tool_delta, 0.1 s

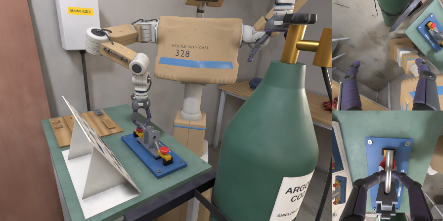R -102 460 892, 0 100 0, 82 0 57, 8, tips 0 -11 145, 0 14 146. L 392 105 769, 0 100 0, -98 0 18, 126, tips 0 75 146, 0 -74 147. Base. Camera 560, 2 39 92, 100 -4 0

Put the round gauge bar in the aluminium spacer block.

R499499500500500500492t500526484i500459474 L500500500 B500500500
